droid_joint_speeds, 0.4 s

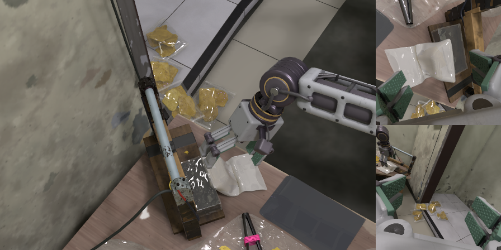R joints -27 13 -5 127 -95 46 -80, 433 -61 265, 55 83 -7, 83 -54 12, 112. L joints -27 44 21 102 23 -67 -34, 414 674 89, 29 42 -86, 48 71 51, 108. Torso joints 18. Camera 65 1116 1091, 39 -38 -84, -80 -59 -11

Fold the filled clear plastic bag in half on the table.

[0.00, 0.00, 0.00, 0.00, 0.00, 0.00, 0.00, 0.00, 0.03, 0.09, -0.07, -0.24, 0.25, 0.25, -0.35, 0.01, 0.000]
